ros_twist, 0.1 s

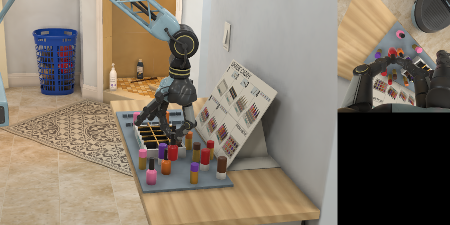R 624 -358 167, -3 6 -100, -53 85 7, 10, tips 0 -18 175, 30 114 166, 0 15 177, -30 114 166. Camera 105 -1649 738, 34 88 -34, 94 -35 4

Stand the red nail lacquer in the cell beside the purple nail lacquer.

twist: {linear: {x: 0.063, y: 0.174, z: 0.126}, angular: {x: -0.03, y: 0.02, z: -0.01}}
gripper: {position: 0.000}
thumb: {thumb_x: 0.000, thumb_y: 0.000, thumb_z: 0.000}
index: {index_x: 0.000, index_y: -0.021, index_z: 0.016}
middle: {middle_x: 0.000, middle_y: 0.000, middle_z: 0.000}
ring: {ring_x: 0.000, ring_y: -0.025, ring_z: 0.014}
